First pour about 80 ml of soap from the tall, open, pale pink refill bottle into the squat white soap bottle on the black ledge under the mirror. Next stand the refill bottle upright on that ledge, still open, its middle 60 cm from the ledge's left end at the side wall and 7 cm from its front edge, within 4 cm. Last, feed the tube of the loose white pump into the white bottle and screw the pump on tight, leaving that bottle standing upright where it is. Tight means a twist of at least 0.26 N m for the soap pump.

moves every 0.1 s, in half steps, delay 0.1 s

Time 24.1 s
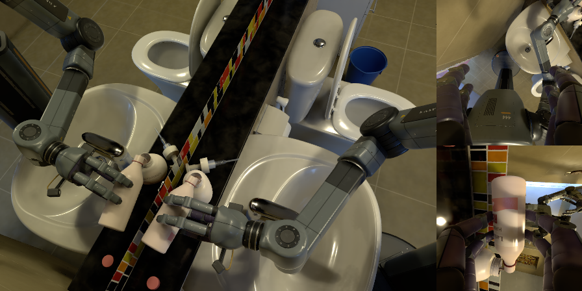C561 R467682306406519529479402498054t522464675i522537676m478536675r478463675e604686360 L576584254500600500463500593151t522588676i522412676m478412676r478588676e654530180

R502496500
R502496500498500500500
hold
hold
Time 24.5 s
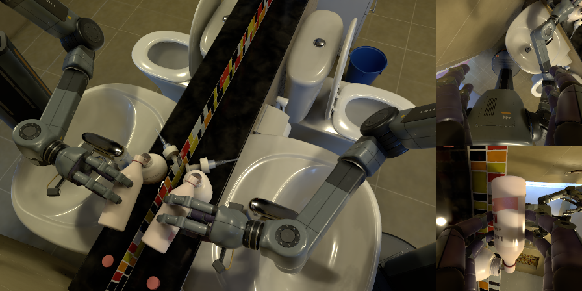C561 R467682306406520529479402498054t522464675i522537676m478536675r478463675e604686360 L576584254500600500463500593151t522588676i522412676m478412676r478588676e654530180

R500500500
R500504500507500497500
R502510500515500492500
R504514503527500486500
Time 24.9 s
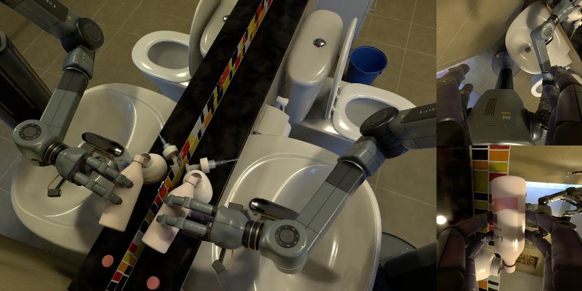C561 R467683306407520530477403495054t522464675i522537676m478536675r478463675e604686360 L576584254500600500463500593151t522588676i522412676m478412676r478588676e654530180

R503514505536500482500
R503504507540500480500
R505494507540500478500
R505484505540500476500
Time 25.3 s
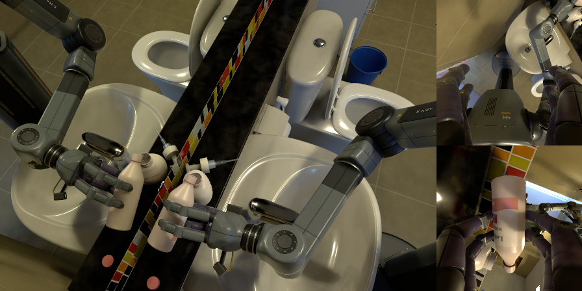C561 R468685307410524536465412469054t522464675i522537676m478536675r478463675e601685360 L576584254500600500463500593151t522588676i522412676m478412676r478588676e654530180

R510482502542500477500e470488499
R523482494542500479500
R537488486538498480500
R528492489524498488500
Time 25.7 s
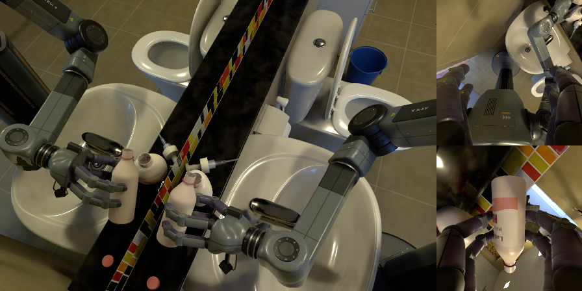C561 R472682307414526543451433444054t522464675i522537676m478536675r478463675e595683360 L576584254500600500463500593151t522588676i522412676m478412676r478588676e654530180

hold
hold
R500500500
hold
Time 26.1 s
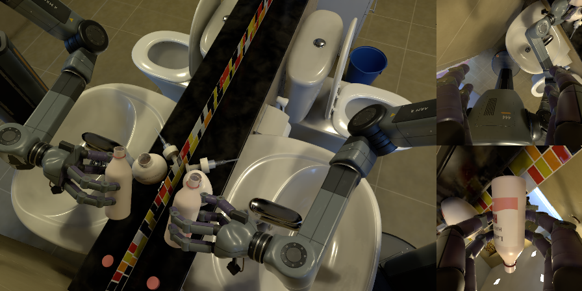C561 R474681306414526545449439439054t522464675i522537676m478536675r478463675e594682360 L576584254500600500463500593151t522588676i522412676m478412676r478588676e654530180

hold
R533496485517498493500
R565494472535496484500
R578494471542494481500
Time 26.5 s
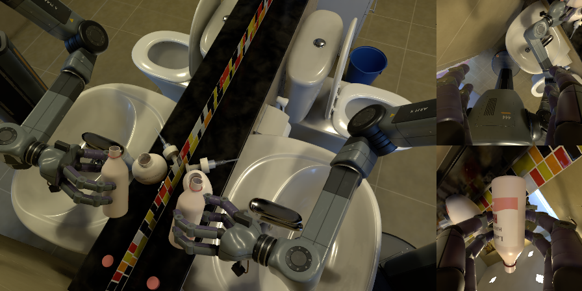C561 R479681304415526546448447433054t522464675i522537676m478536675r478463675e595682360 L576584254500600500463500593151t522588676i522412676m478412676r478588676e654530180

R574494480541492483500
R569496510539490484500e513480545
R562498543535488488500e521462579
R553500570528486491500e531440605
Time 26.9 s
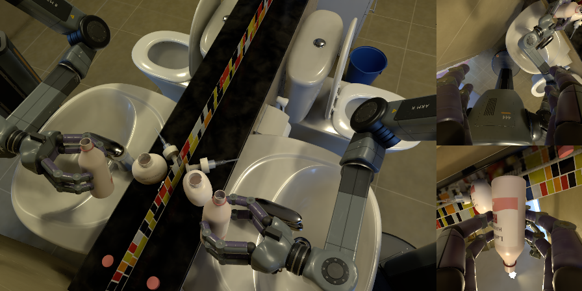C561 R494680303415522547448476418054t522464675i522537676m478536675r478463675e597681365 L576584253500600500463500593151t522588676i522412676m478412676r478588676e654530180

R549500583522484491500
R540498578517484493500
R532498564515486494500
R525498557513488496500
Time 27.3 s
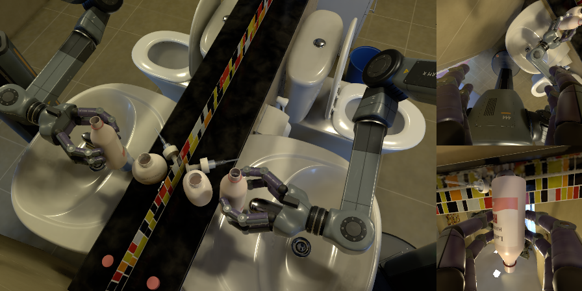C561 R504681320410521539459492409054t522464675i522537676m478536675r478463675e604664389 L576584254500600500463500593151t522588676i522412676m478412676r478588676e654530180

R519500546509490497500
R511500532504494499500
R505498521502498498500
R503498517502498498500
